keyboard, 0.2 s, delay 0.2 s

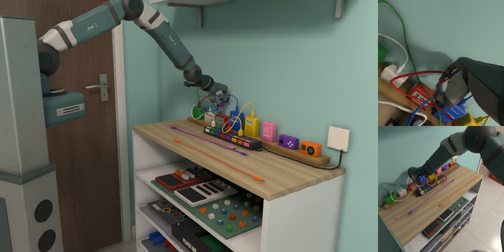R 153 261 1430, 28 94 20, 78 -35 53, 2, tips 17 34 107, 18 57 109, 7 45 62. Base. Camera 376, 0 24 97, 100 -1 0

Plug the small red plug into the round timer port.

> x2
